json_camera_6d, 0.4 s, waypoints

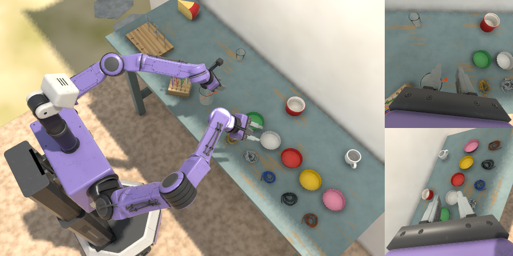R 257 20 1393, 77 24 59, -26 96 -5, 40. L 126 -200 1590, 51 11 85, 46 81 -37, 36. Camera 1504, -1 -46 -89
{"right": {"position": [0.257, 0.020, 1.393], "rotation": [0.583, 0.113, -0.805, -0.261, 0.964, -0.053], "gripper": 0.040}, "left": {"position": [0.126, -0.200, 1.590], "rotation": [0.728, -0.581, -0.363, 0.458, 0.807, -0.373], "gripper": 0.036}}

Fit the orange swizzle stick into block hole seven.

{"right": {"position": [0.257, 0.020, 1.393], "rotation": [0.583, 0.113, -0.805, -0.260, 0.964, -0.054], "gripper": 0.040}, "left": {"position": [0.112, -0.176, 1.625], "rotation": [0.730, -0.578, -0.365, 0.454, 0.809, -0.373], "gripper": 0.026}}
